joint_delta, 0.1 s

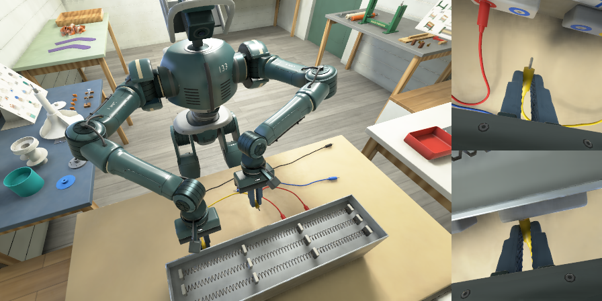R joints 97 31 -107 82 -92 70 -129, 575 -165 63, 21 0 -98, 1 -100 1, 12. L joints 102 16 -106 91 -94 73 -104, 511 25 94, 27 0 -96, 1 -100 0, 12. Torso joints 387. Base. Camera 815 -159 696, -66 20 -73, 33 94 -3

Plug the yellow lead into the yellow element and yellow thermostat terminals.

R496493501480492489493489 L498499500495501500496489 B500500500
